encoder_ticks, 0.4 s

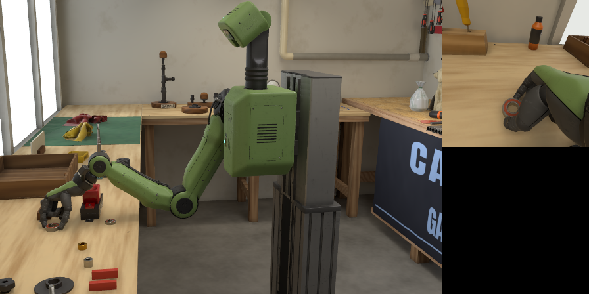R joints 24 -2 100 -80 37, 627 -118 15, 22 40 -89, 88 -47 0, 24, tips 16 19 125, 15 73 125, 6 43 74, -10 40 66. Torso joints 659. Base. Camera 466 1325 565, -23 -95 -22, -97 23 1
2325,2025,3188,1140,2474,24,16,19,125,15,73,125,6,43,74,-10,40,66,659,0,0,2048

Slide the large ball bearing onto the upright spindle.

2323,2027,3185,1146,2475,8,15,30,123,16,63,123,6,43,71,-10,40,63,659,0,0,2048
